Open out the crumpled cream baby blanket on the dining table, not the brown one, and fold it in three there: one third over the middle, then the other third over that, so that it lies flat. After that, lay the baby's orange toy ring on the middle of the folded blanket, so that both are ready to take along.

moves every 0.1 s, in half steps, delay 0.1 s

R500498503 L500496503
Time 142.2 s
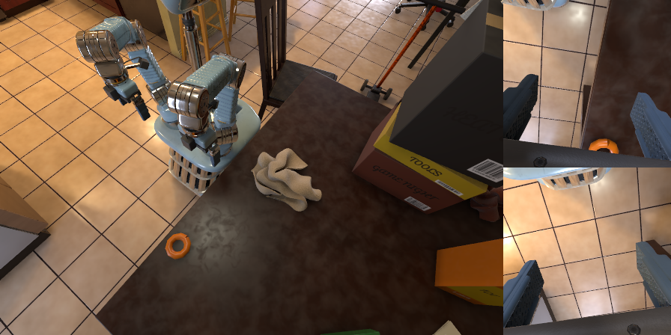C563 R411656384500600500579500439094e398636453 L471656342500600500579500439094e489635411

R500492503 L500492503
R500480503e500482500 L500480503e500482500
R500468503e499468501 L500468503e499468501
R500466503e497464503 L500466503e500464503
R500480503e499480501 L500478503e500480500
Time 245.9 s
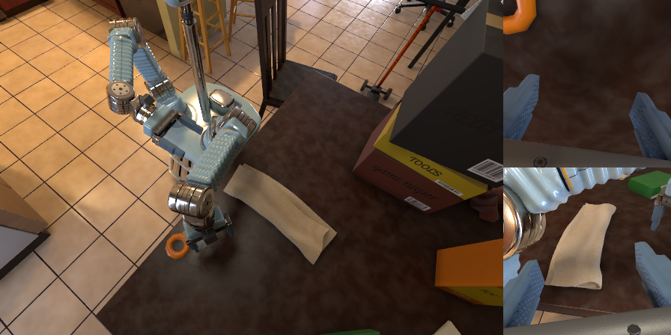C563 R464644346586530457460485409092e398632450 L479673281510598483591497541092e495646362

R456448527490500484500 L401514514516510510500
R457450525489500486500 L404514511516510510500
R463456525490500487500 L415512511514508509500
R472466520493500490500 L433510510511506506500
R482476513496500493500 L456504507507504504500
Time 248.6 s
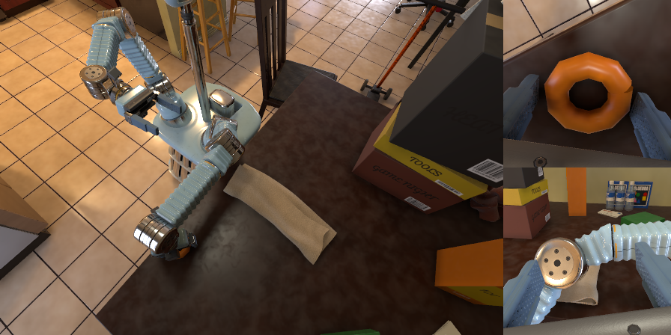C563 R450630353588511455457482412092e388630459 L451698279500600500595500531092e487655349

hold
hold
hold
hold
L503486503
L504472504
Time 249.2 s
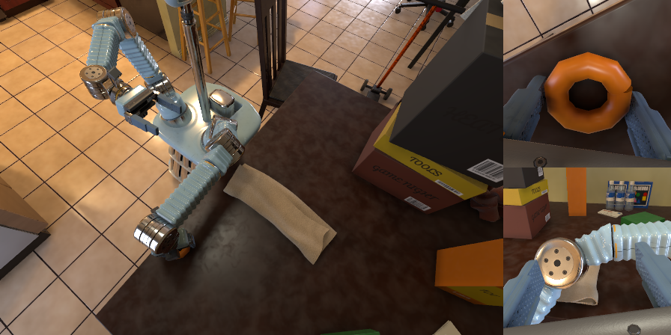C563 R450630353588511455457482412092e388630459 L451698279500600500595500531080e487655349

L510452507
L516438510
L530428516
L545426520e507494507
L565434529
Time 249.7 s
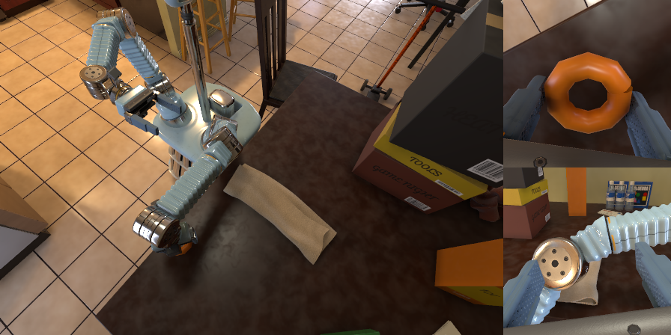C563 R450630353588511455457482412092e388630459 L456685281500600500595500530080e486654350

L580446536
L593462543
L600478544500498500500
L606490547
L607494548
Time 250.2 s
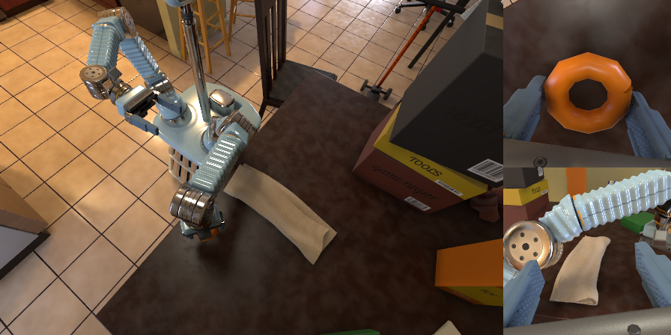C563 R450630353588511455457482412092e388630459 L478676290499600500595501531080e496647360

L607496548
L607496548
L607496548501498499500
L607496548
L606500547
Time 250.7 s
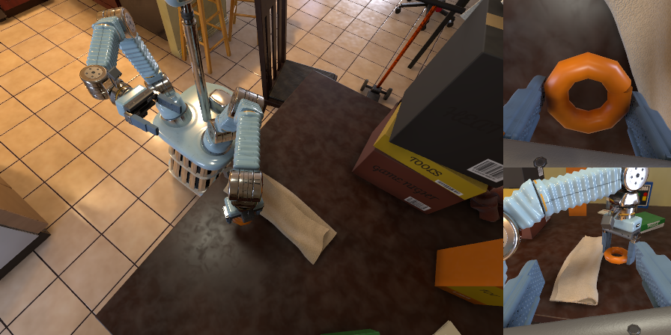C563 R450630353589511455457482411092e388630459 L505676301499600500595501532080e503639377

L600504544
L586512538
L572524533
L555536527
L542544520
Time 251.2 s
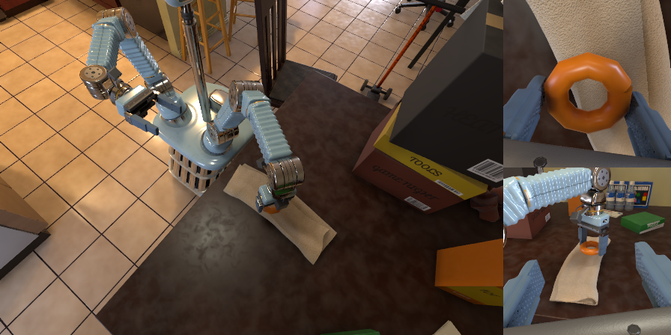C563 R450630353588511455457482412092e388630459 L527680310500600500595500532080e503636385

L532544516
L523540511
L514534509
L506526506
L501516504
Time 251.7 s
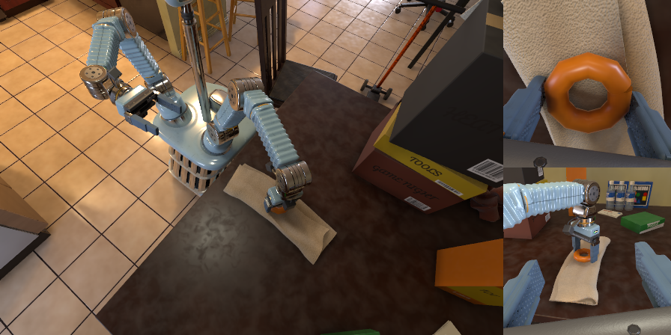C563 R450630353588511455457482412092e388630459 L534691313500600500595500532080e503635387

L499508501
L500502500
hold
hold
hold
L500496503500498500514
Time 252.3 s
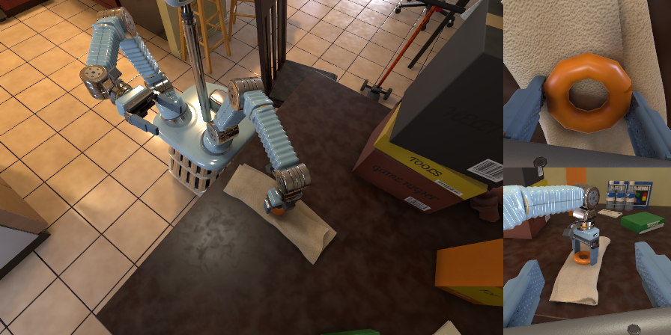C563 R450630353588511455457482412092e388630459 L534693313500600500595500532080e503635387

hold
hold
hold
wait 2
L499492501
L499484501
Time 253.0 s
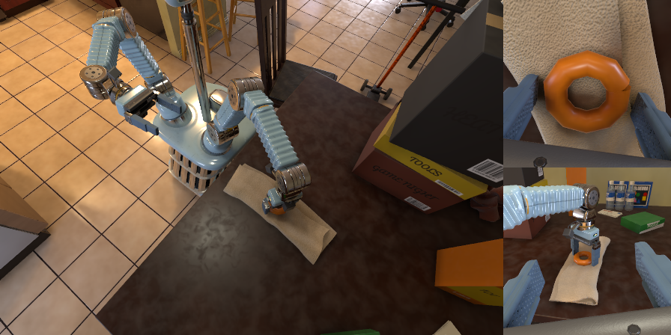C563 R450630353588511455457482412092e388630459 L534693313500600500594500533094e503635387

L499470501500502500500
L499458504
L496448510
L491440517
L484434530
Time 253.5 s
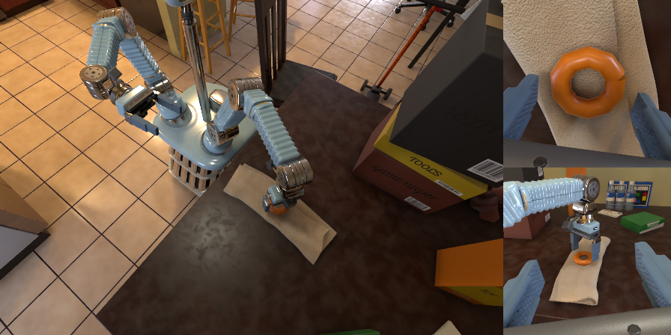C563 R450630353588511455457482412092e388630459 L533686314500600500595500532094e503635387

L477428542
L473424549
L472424554e469486531
L474428551
L476436547500500500500
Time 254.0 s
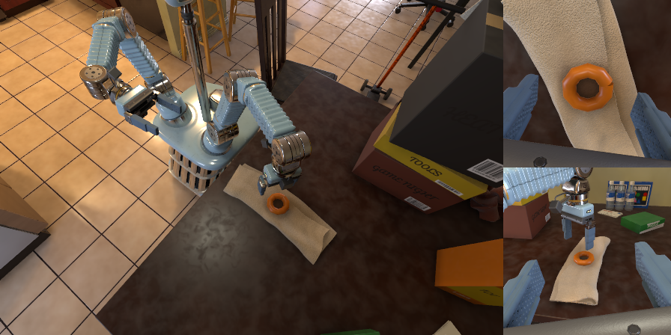C563 R450630353588511455457482412092e388630459 L528669323500600500595500532094e498632394

L481452532496500499500
L489466523494500497500
L494482511
L497492506499500499500
hold
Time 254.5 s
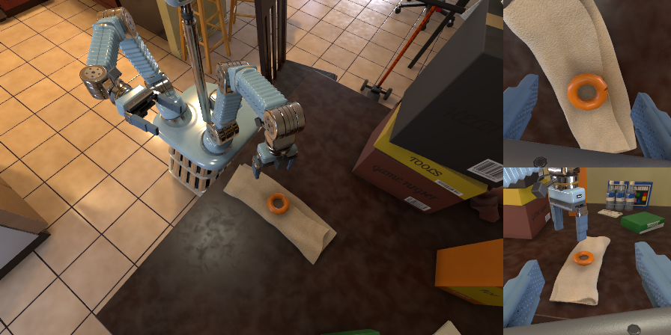C563 R450630353588511455457482412092e388630459 L524658330501600498595500532094e493630399

hold
hold
hold
hold
hold
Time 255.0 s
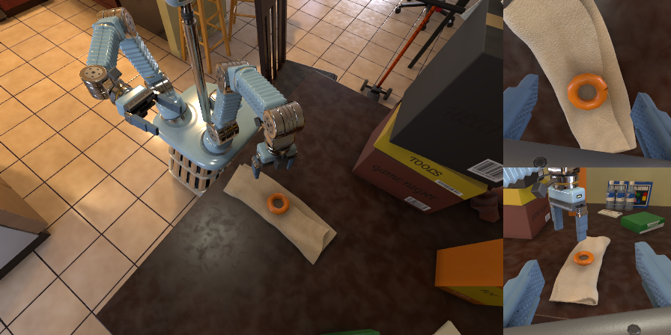C563 R450630353588511455457482412092e388630459 L524659330502600497595499532094e493630399

hold
hold
hold
hold
hold
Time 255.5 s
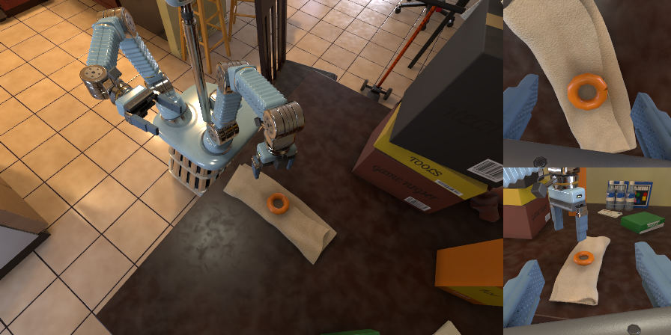C563 R450630353588511455457482412092e388630459 L524659330502600497595499532094e493630399

done
